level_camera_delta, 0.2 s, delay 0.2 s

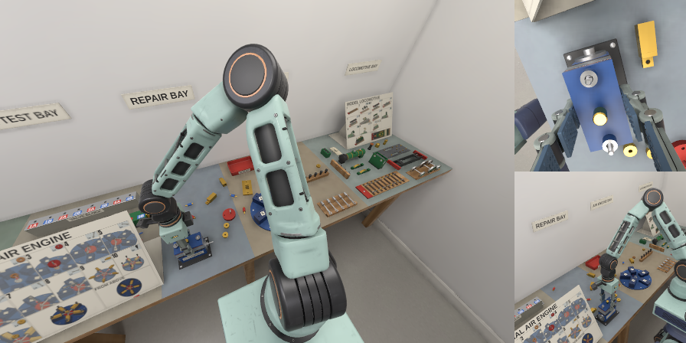R -250 624 253, 0 100 0, -38 0 93, 49. Base. Camera 714, 0 71 70, 100 0 0

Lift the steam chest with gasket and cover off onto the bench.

R500483500500500500489
